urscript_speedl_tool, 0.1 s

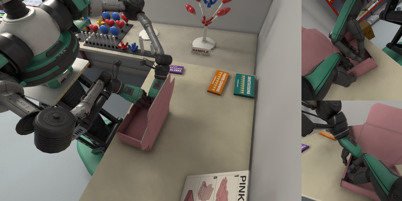R -114 691 550, 26 92 29, 89 -11 -44, 0, tips 13 42 123, 23 50 125, 4 51 124, -13 51 122, -28 53 109. L -60 726 539, -3 100 -5, 39 5 92, 13, tips 15 -31 124, 21 -57 124, 4 -61 124, -12 -61 121, -28 -59 109. Base. Camera 773, -9 79 61, 99 11 0

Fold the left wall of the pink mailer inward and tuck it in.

speedl(in_tool([0.010, 0.004, -0.039, 0.00, 0.00, 0.00]), a=5) # right
rq_move(255) # right
set_thumb([0.000, 0.000, 0.000]) # right
set_index([0.000, 0.000, 0.000]) # right
set_middle([0.000, 0.000, 0.000]) # right
set_ring([0.000, 0.000, 0.000]) # right
set_little([0.000, 0.000, 0.000]) # right
speedl(in_tool([0.000, 0.000, 0.000, 0.00, 0.00, 0.00]), a=5) # left
rq_move(255) # left
set_thumb([0.000, 0.000, 0.000]) # left
set_index([0.000, 0.000, 0.000]) # left
set_middle([0.000, 0.000, 0.000]) # left
set_ring([0.000, 0.000, 0.000]) # left
set_little([0.000, 0.000, 0.000]) # left
set_base([0.000, 0.000, 0.00])
